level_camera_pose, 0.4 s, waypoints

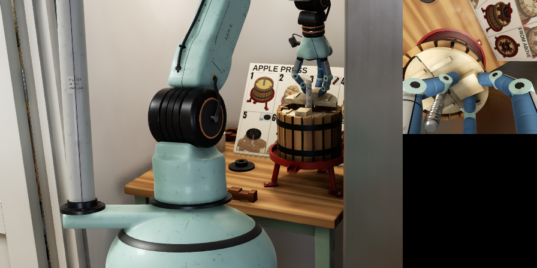R 287 442 1790, 4 100 9, 100 -4 2, 31, tips 0 -25 146, 19 10 145, -21 12 146. Base. Camera 1423, -2 30 95, 100 6 0
R572611698504600509600496502031t500500500i500500500m500500500 B500500500

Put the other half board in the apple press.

R571612697505600508600495501017t500509497i495496498m508490496
